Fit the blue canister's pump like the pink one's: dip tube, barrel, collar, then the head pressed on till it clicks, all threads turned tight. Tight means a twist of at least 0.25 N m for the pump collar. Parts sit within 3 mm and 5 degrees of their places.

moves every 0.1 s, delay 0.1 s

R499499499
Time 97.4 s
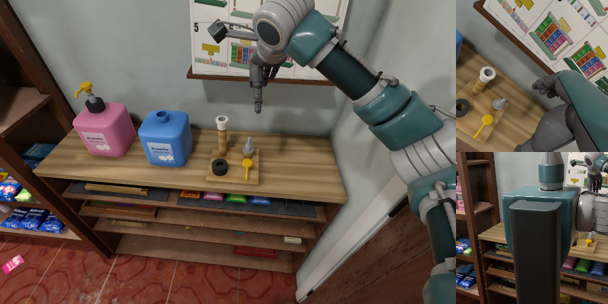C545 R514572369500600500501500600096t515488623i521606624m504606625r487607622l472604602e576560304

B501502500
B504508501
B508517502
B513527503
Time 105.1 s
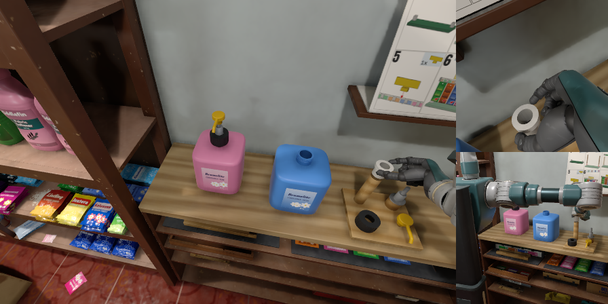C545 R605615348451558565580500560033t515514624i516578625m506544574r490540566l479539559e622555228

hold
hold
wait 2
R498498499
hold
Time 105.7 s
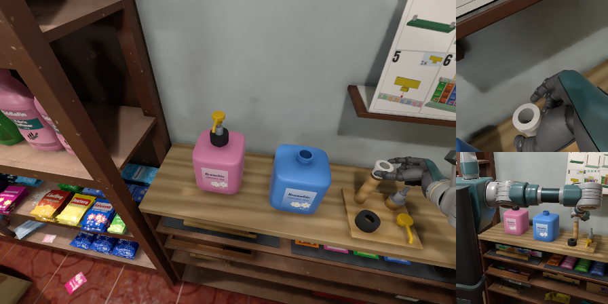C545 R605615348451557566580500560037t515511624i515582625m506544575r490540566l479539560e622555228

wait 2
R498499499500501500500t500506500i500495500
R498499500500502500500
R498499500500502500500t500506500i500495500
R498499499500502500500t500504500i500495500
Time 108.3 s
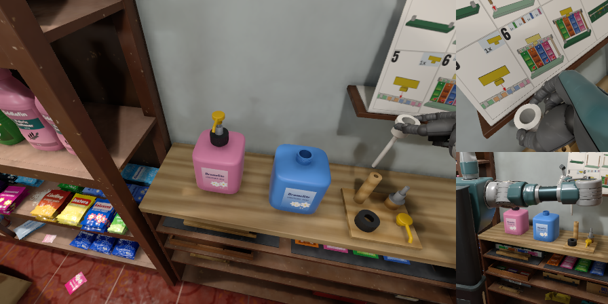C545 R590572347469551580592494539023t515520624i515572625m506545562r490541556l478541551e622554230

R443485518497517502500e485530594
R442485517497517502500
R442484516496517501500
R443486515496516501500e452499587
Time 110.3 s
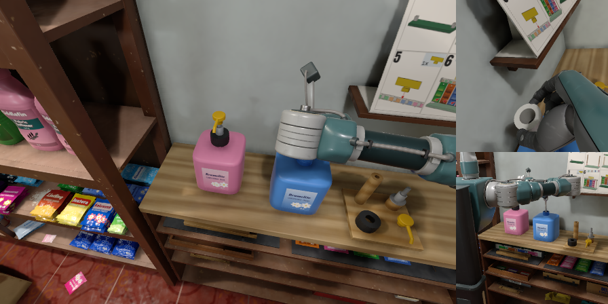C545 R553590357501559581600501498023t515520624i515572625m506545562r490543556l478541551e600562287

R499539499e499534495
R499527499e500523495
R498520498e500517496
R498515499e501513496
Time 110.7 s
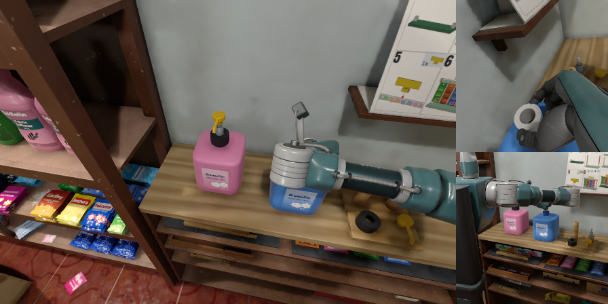C545 R553604357501559581600501498023t515520624i515572625m506545562r490543556l478541551e599573285

R499515499e500513496
R499514499e500512496
R499512499e500509497
R498507499e500506498
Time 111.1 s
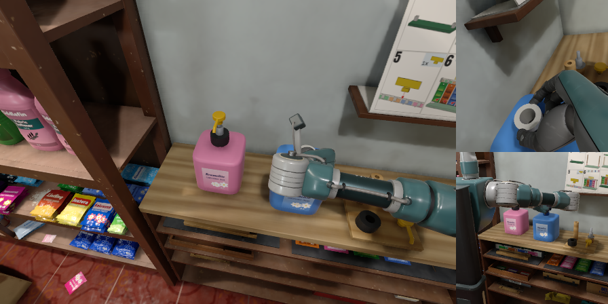C545 R553610357501559581600501498023t515520624i515572625m506545562r490543556l478541551e599576284

hold
hold
hold
R499500499t500511498i501489498
Rt500499500i500499500e501505497
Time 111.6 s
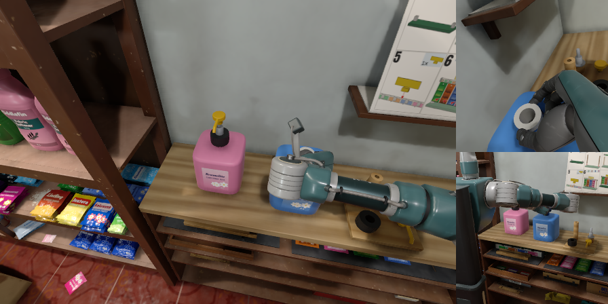C545 R553611358501558581600501498024t515520624i515572625m506545562r490543556l478541551e598578284

R499499499i500501500
R498497499t500499500i500502500e500509496
R498489499t500499500i500502500e501507496
R501482498t500498500i500502500e503504495
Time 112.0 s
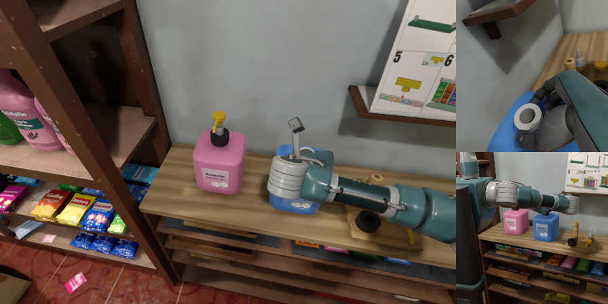C545 R552611357501559581600501498027t515518624i515575625m506545562r490543556l478541551e598580283

R511479496498498499500t500494500i500506500m500499504r500499504l500500502e513494488
R524482493496496499500m500499506l500499503
R540490490494493499500m500500507r500498507l501498506
R550500487493492499500m500500506
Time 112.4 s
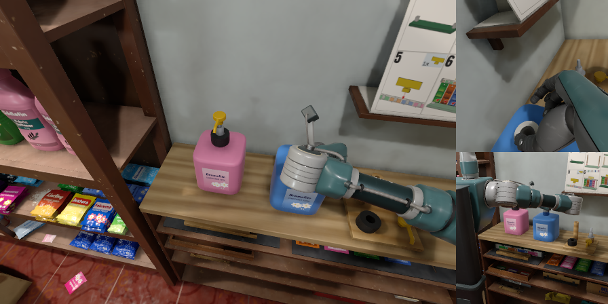C545 R559604356499562579600500502034t515513624i515580625m506544567r490542559l478541553e603579279

R554507486492491498500m500500505r500501503l500500503
R554510487492491498500m500499504r500500502l500500502
R553511488492490498500r500500502l500500502
R553513488492491498500
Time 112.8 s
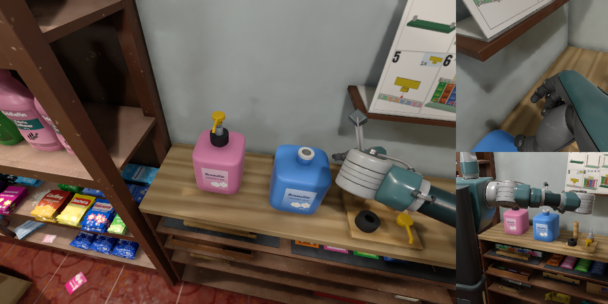C545 R583608351489571569599499516035t515512624i515581625m506543574r490541564l478539558e618568253

R553514487493491498500
R552516487494491498500r500499501
R552517486495491498500
R552518486496492499500
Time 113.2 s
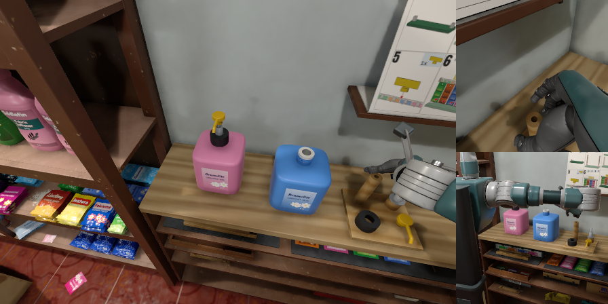C545 R602614346484577562596498528035t515512624i515581625m506543574r490540566l478539559e621561239

R551519487497492499500
R550521488497491499500
R546526488497491500500
R540528489497491500500
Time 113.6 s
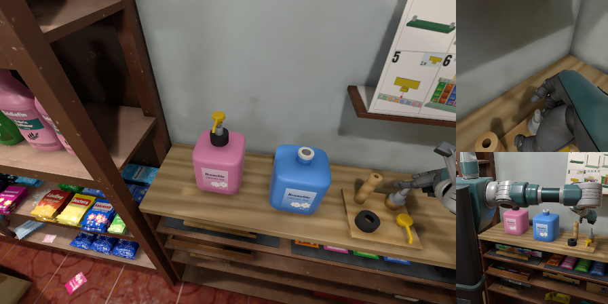C545 R625625341476580555591499541035t515512624i515581625m506543574r490540566l478539559e622554228

R525528490498492499500
R512523493498494499500
R502513495
R499504498
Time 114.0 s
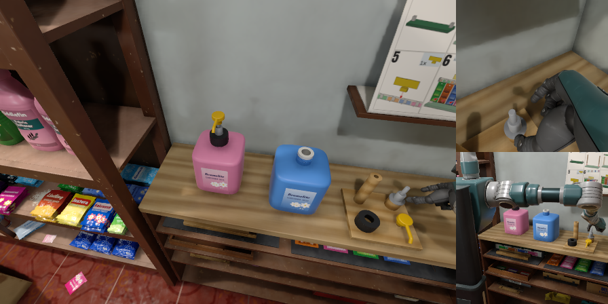C545 R632634338472582550588500548035t515512624i515581625m506543574r490540566l478539559e622555229

hold
hold
R497505504t500505500i501495500
R495512508
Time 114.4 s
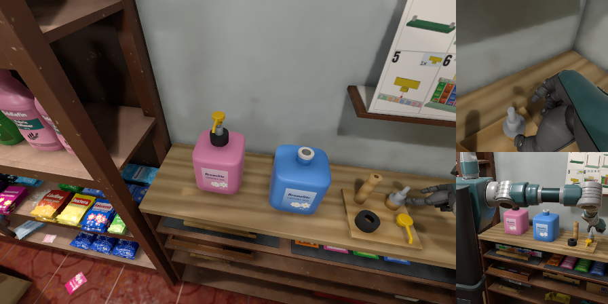C545 R632635339472582550588500548034t515513624i515580625m506543574r490540566l478539559e622556230

R493517510501499500500t500505500i500495500
R493517510t500504500i500495500
R493516509t500504500
R494513507t500504500i500497500
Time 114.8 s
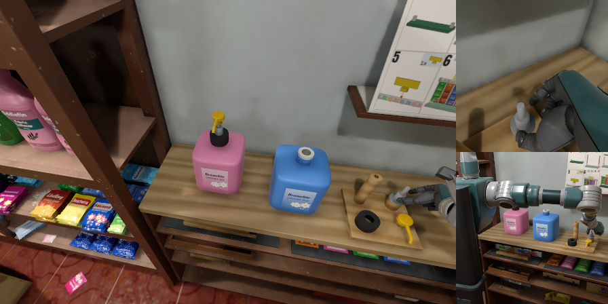C545 R630641343472582551587500549026t515518624i515574625m506543574r490540566l478539559e622559234

R496507504t500501500i500498500
Rt500507499i501491499m500500499r500500499l500500499
Rt500502500i500498500m500501500r500501500l500500501
Rt500509498i500492498m500500499r500500499l501500499
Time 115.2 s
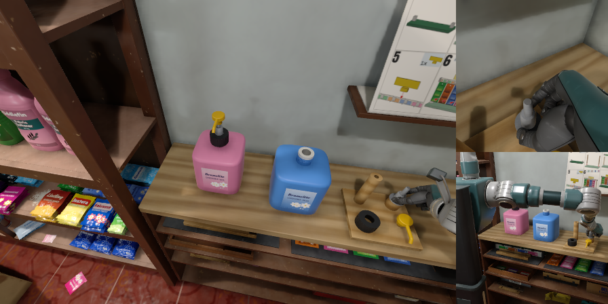C545 R629644344472582551587500549018t515523624i516568625m506543573r490540566l478539559e621562236

Rt499500500i499499500m500500501r500500501l501500501
Rt499503501i499497501m500500501
R499499499500498500500t500501501
R499499499500497500500t500503500i500496500
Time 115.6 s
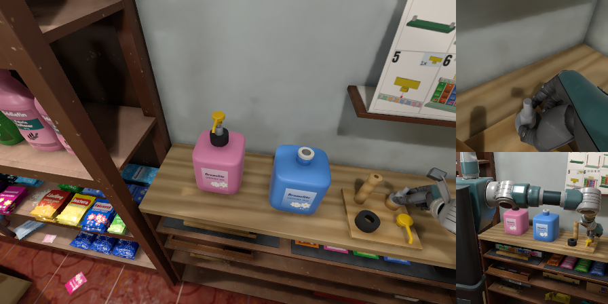C545 R629644344472582551587500549014t515526624i515566626m506543574r490540566l479539560e621562236

R499499499500497500500t500505500i501493500
R499499499500498500500t500502500i501495500
R499499499500498500500t501507498i501492497m500500499r500500499l500500499
R499500499500498499500t501515495i502486494m500500497r500500497l500500497
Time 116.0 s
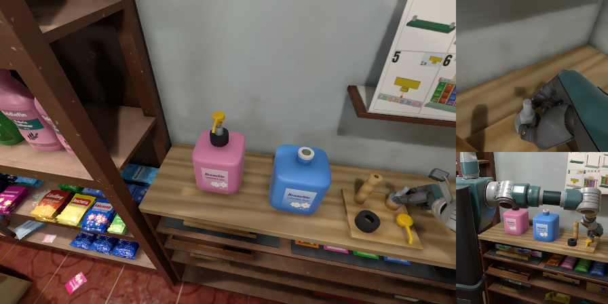C545 R629644344470582549585500553011t515527625i515562626m506543574r490540566l479539560e621562236

R499498499500497499500t502522493i503481492
R499489499500498500500m500500497r500500497l501500497
R499478498t502520494m500500497r500500497l501500498
R498468498m500500497r500500497l501500498
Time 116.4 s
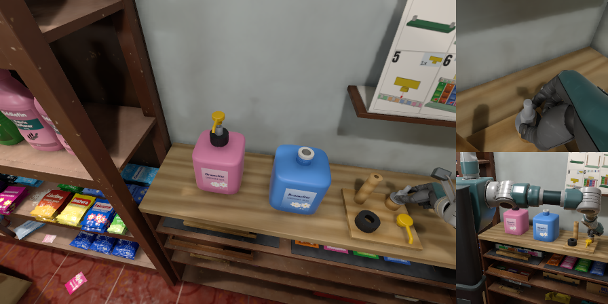C545 R629642344469582548584500555009t515529624i515562625m507544571r490540563l479539556e621561236

R495461499m500500497r500500497l500500498
R487454499
R476450499m500500497r500501497l500500498
R467450500
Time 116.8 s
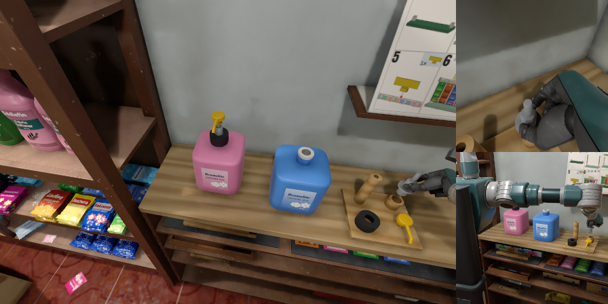C545 R624623344469582548584500555009t515529624i515562625m507544567r490540559l479540554e622554229

R462453501i503482494m500500497r500501498l500501498
R457459504e501501499
R453465505m500501498r499501498e501505506
R447473508
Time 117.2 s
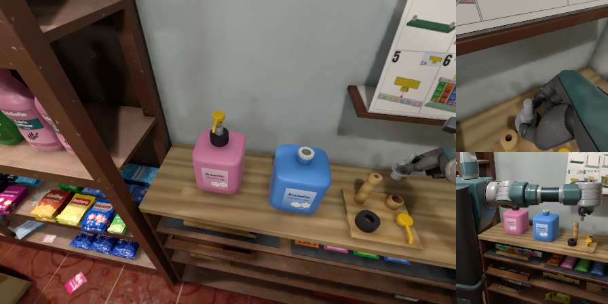C545 R611607345469582548584499555009t515529624i515562625m507544564r490541557l479540552e622553227

R445479510m500501499r500501499l500501499
R442484511
R442486511e498512534
R442487511500499500500e494510540
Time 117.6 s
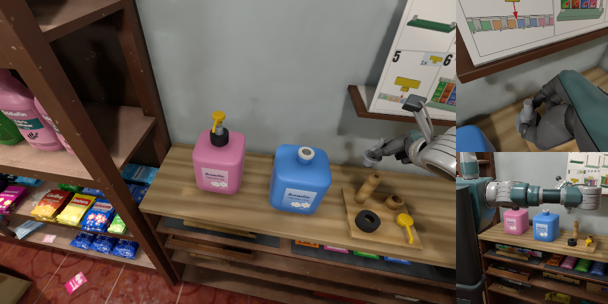C545 R589599349469582548584499555010t515529624i515562625m507545563r490542556l478541551e622558236

R442486511
R443486512
R445485513
R451490513
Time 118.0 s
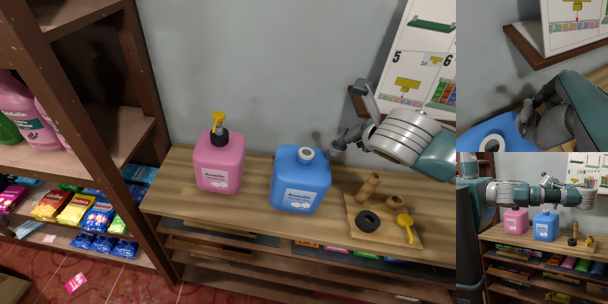C545 R566594354469582548583499556010t515529624i515562625m507545563r490542556l478541551e618562254

R460498511
R476507507
R490512502500499501500
R498510499
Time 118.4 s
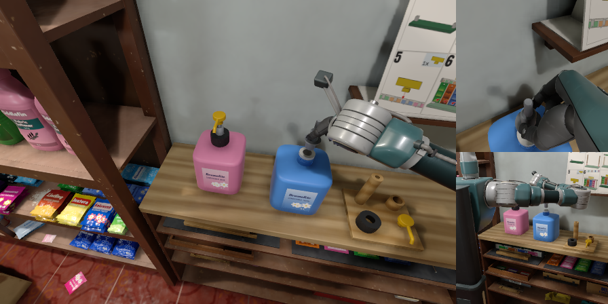C545 R553595358468582547583500556010t515529624i515562625m507545563r490542556l478541551e612567269

R500504498
hold
hold
hold
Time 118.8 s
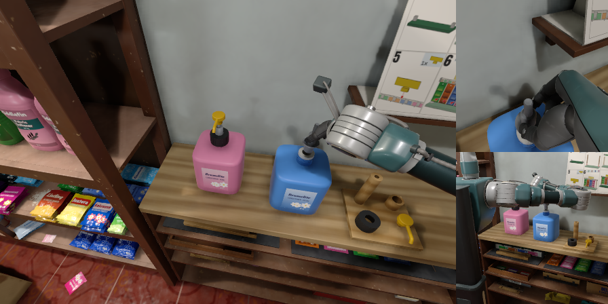C545 R553596358468582547583500556010t515529624i515562625m507545563r490542556l478541551e611568269

R499502500
R499504500
R498505500499500500500e499499501
R498505499e499498501
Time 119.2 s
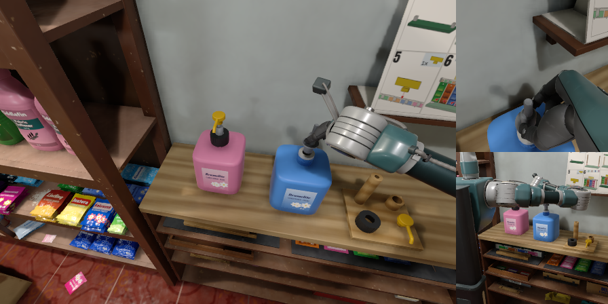C545 R553597358468582547583500556010t515529624i515562625m507545563r490542556l478541551e611568269

R498505499
R499505499
R499505499
R499506499
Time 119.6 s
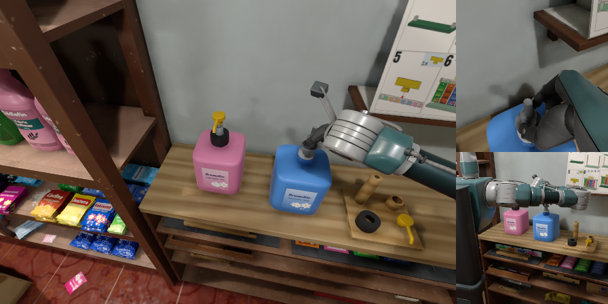C545 R553600359467582547583501556010t515529624i515562625m507545563r490542556l478541551e611568269

R499506499
R499505499
R499505498
R498505498
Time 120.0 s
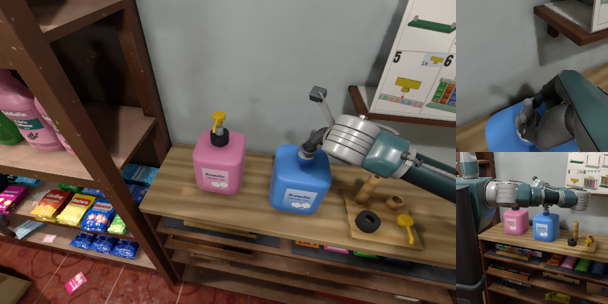C545 R553602359467582547583501556010t515529624i515562625m507545563r490542556l478541551e611569269

R498505499
R498505499500500499500
R499505499
R499505499
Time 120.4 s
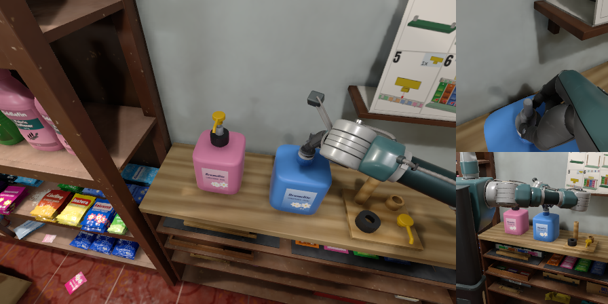C545 R553604358468583547583500556010t515529624i515562625m507545563r490542556l478541551e611570269

R499504499
Rt503520493r499501499
hold
hold
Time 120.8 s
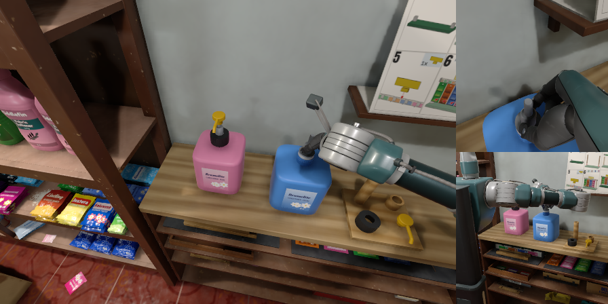C545 R553606359468583547583500556010t516529624i515563625m507545563r490543556l478542551e611570269

Rt502513496i502488496
R499499499t500503499i500497499
Rt500499500i500501500
R499497499t500499500i500501500
R499492499t500498500i500502500
R499484499t500498500i500502500
R498475499t500494500i500508500m500500502r500499502l500499501
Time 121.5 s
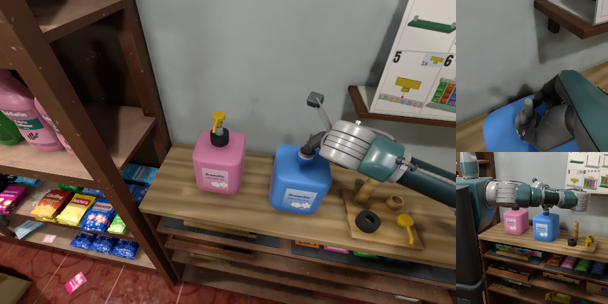C545 R553603358468583547583500556014t515526624i515565625m507545563r490543556l478542551e611569269

R498469499t500489500i500512500m500501504r501497503l501497503
R498471499t500487500i500514500m500498508r500498506l501498505e501488502
R499479499m499498508r500499504
R499489499r500500503l500500502
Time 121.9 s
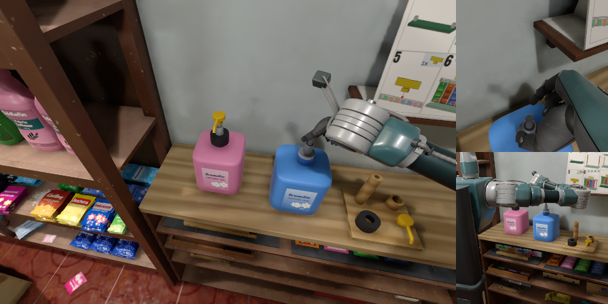C545 R553593358468583547583500556031t515515624i515578626m507544569r490540560l479539555e611566270

R499496499m500500503r500500502l500500502
Rr500500502
Rr500500502
Rm500500501r500500502l501500501
Rt500498501i501504501m499500505
Rt500490501i503512501m499505522r500500502
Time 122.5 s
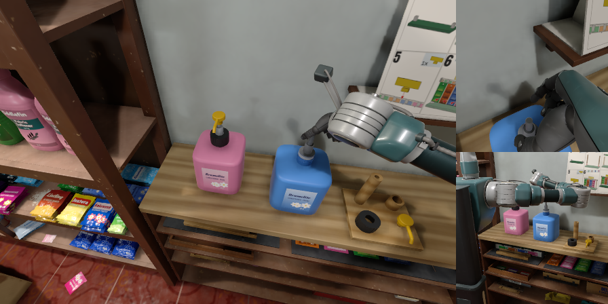C545 R553591358468583547583500556036t515512624i515581625m506543574r490540564l479539557e611565270

Rt500482500i505517500m499527543l500500501
Rt500480499i506519498m500552544
Rt500485498i506513498m499555527l500500501
Rm502535506l500500501
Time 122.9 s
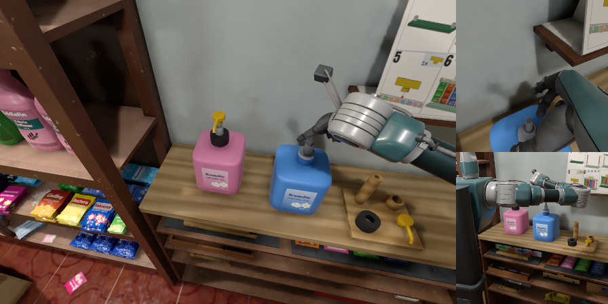C545 R553591358468583547583500556085t515492624i521602625m505580623r490540566l479539559e611565270

Rm501517499
hold
R500500498t500503501i500497501m501495501
R504504494498500499500t500505501i500495501m500494500
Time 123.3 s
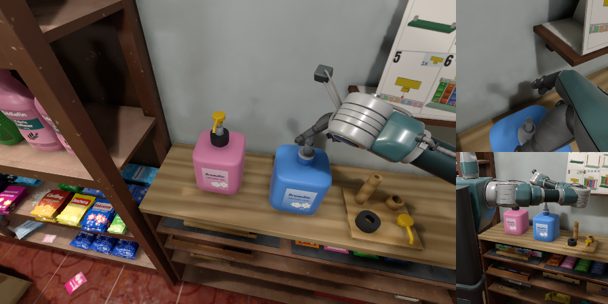C545 R553591358468583547583500556096t515488623i524605624m506606625r490540566l478539559e611565270

R511510489496500498500m500494500
R520519482493501495500t500505501i500495500m500496500
R528526476491501493500i500499500m500499500
R531530472490500493500t500508502i500497501m500496501r500500499l500500499
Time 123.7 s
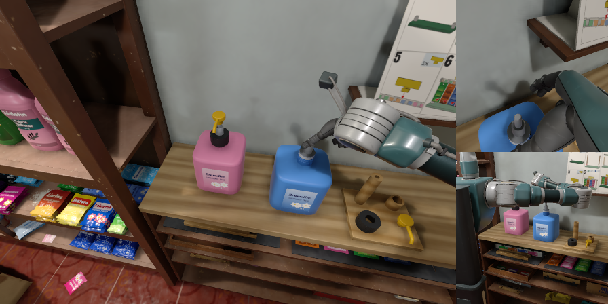C545 R558596355471586542583500556091t515493624i524599626m506598625r490540566l478539559e613565266

R532530472489500493500t500502500i500498500m500499500r500500501l501500500
R532533474489500492500t500503500m500497500r499500500
R532535476489501492500t500509501i500495501m500495500r500500498l500501498
R531536476490501492500t500499500i500500499m500501500r500501500l500500501
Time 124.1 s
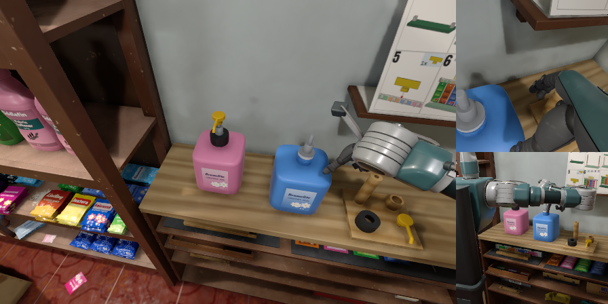C545 R571609344480594529583500556083t515498625i524596626m506596625r490540566l479539559e617565256

R530537476490501493500t500497499i500501499r500500501l500500501
R529537476490500493500
R530537478490500493500i500501500
R532536483491500493500
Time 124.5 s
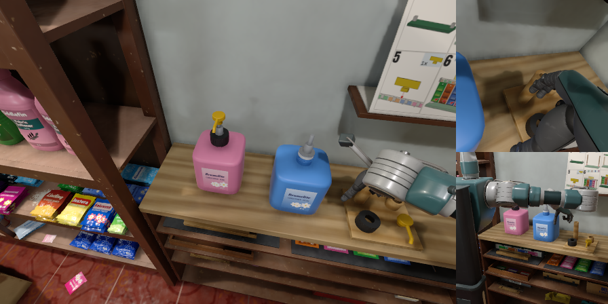C545 R586626333491599513583500555084t515498625i524596625m506596625r490540566l479539560e620564247

R533535490491500494500
R528527496493500495500
R519519500495499496500
R509509501
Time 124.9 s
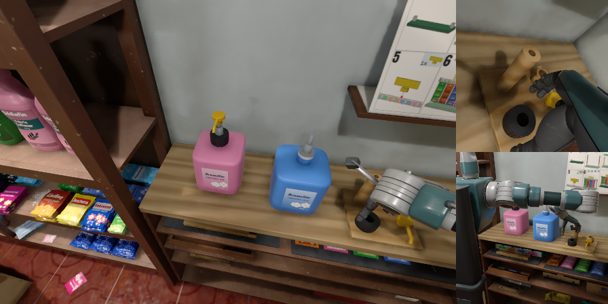C545 R597638329498600503583500555084t515497624i524596625m506596625r490540566l479539560e620565246

R502503500499500499500
hold
hold
R499504498t500503500i500497500m500497500
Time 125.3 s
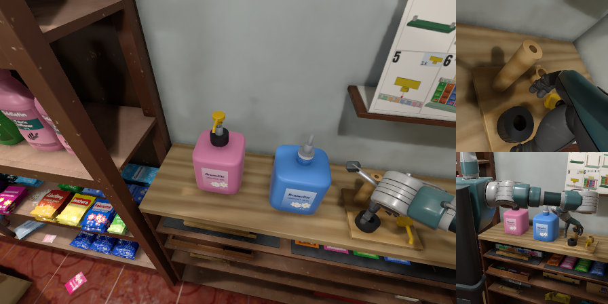C545 R600641329500600500583500556084t515497624i524596625m506596625r490540566l479539560e620566246

R499511496t500505500i500495500m500495500
R500516496t500505500i500495500m500495500
R500517497t500505500i500495500m500495500e499501504
R499516497t500504500i500498500m500498500r500500499
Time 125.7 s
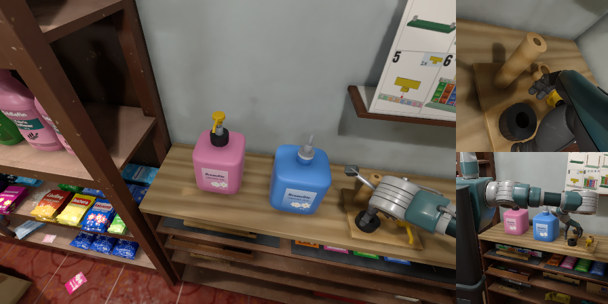C545 R600646329500600501583500556074t515502624i524591625m506592625r490540566l479539560e619567247

R499512499t500511500i500495500m500495499r500500498l500500498
R499507499t500503500i500498500m500498500r500500499l501500500
Rt500498500i501500500r500500501
Ri500502500m500501500r500500501l500500501
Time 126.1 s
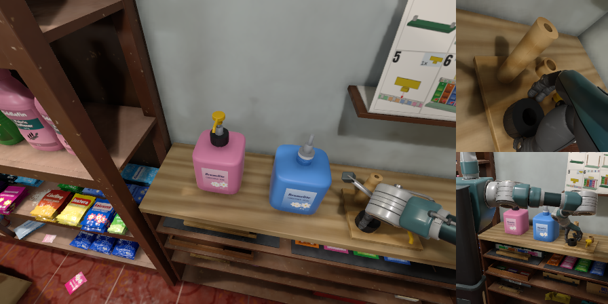C545 R600650328500600501583499556063t515510624i524587625m506587625r490540565l479539559e619568248

Rt500497500m500501500
Rt500503500i500497500m500497500
R499500499500499500500t500505500i500495500m500495500
R499500499500498500500i500495500m500495500
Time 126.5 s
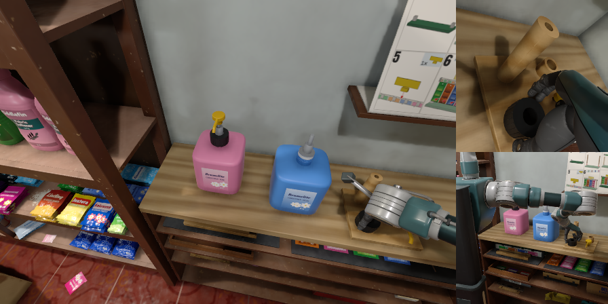C545 R600650328500600501583500556063t515508624i524586625m506586625r490540566l478539560e619568248

R499499499500497500500t500504500i500495500m500495500
R499499499500497500500t500504500i500495500m500495500
R499499499500498500500t500504500i500495500m500495500
R499499499500498500500t500504500i500495500m500495500
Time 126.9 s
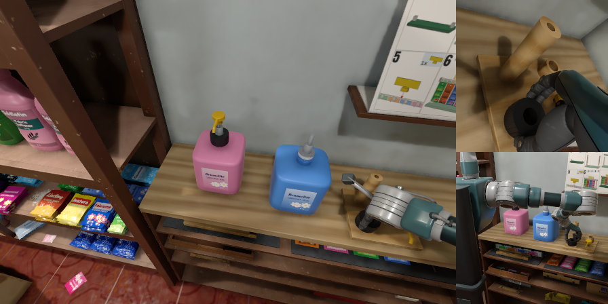C545 R600650328500600500581500559054t515511624i524580625m506580625r490540566l478539560e619568248

R499499499500497500500t500503500i500499500m500499500
R499498499t500511499i499496500m500496499r500500498l501500498
R499490499t501520497i499493499m500493498r500500497
R498479499500499500500t501521497i499491499m500491498r500500497l501500497
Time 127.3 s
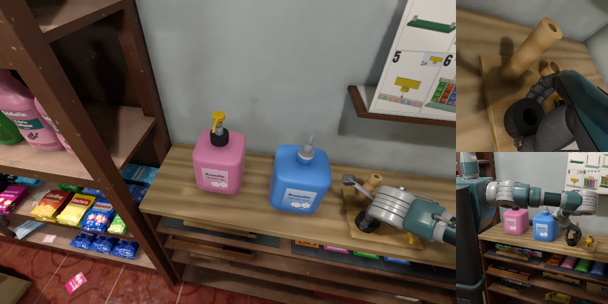C545 R600650328500600500579500561052t515513624i524579626m506579625r490540565l479539559e619567247

R494466499500496500500t501521497i499488499m500489498r500500497
R488457500500492500500m500488498r500500497l501500497
R482454502500487500500i499488498r500500497
R476457506501482500500i499489498r500500497l500501498
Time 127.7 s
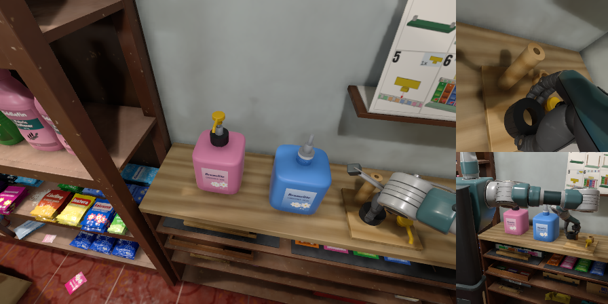C545 R596634329500600500572500569050t515513624i524578626m506579626r490540561l479539555e621562242

R474461510500480500500t501522496r500501497l500500498
R474463513500480500500
R475465517500480500500r500501498l500501498
R475466519500480500500
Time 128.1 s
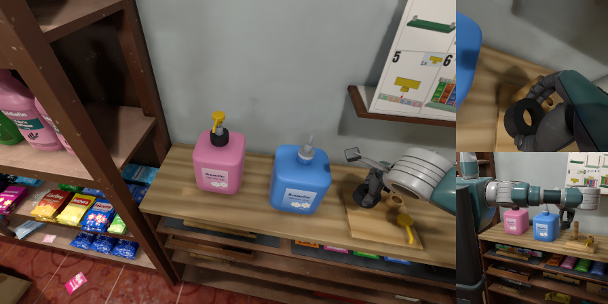C545 R588620333500600500553500585050t515513624i524578625m506578626r490541558l479539553e621561242

R474466520500480500500
R474465519500480500500r500501499l500501499
R474465518500480500500
R474465515501481500500
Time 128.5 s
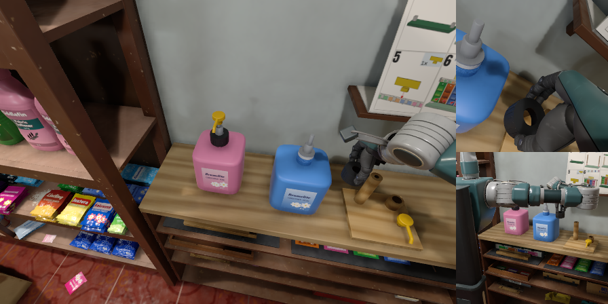C545 R576605342500600500523500597050t515513624i524578625m506578626r490542557l478541551e619561250

R474466512501481500500r499501499e496493516
R473467509500480500500
R473467510500480500500
R472469512500480500500
